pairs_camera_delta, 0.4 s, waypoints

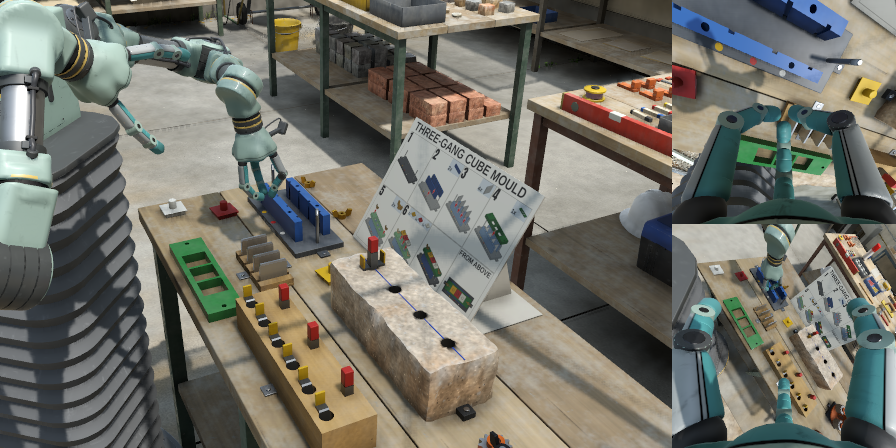R -281 -190 1086, 38 15 91, 89 21 -40, 142, tips 0 -82 147, 71 41 147, -71 41 147. L -153 -67 1568, 17 86 48, 97 -5 -25, 11, tips 0 14 144, 11 -6 143, -11 -7 143. Base. Camera 831, 0 -87 -49

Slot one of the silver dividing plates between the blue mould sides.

R: position x=+0 y=+0 z=+0 | L: position x=+16 y=+44 z=-101 rotation rx=+3.7 ry=+35.1 rz=+22.6 grip=+12 thumb thumb_x=+0 thumb_y=+5 thumb_z=+2 index index_x=+6 index_y=-3 index_z=+3 middle middle_x=-6 middle_y=-3 middle_z=+3 | base forward=+0 left=+0 turn_left=+0.0
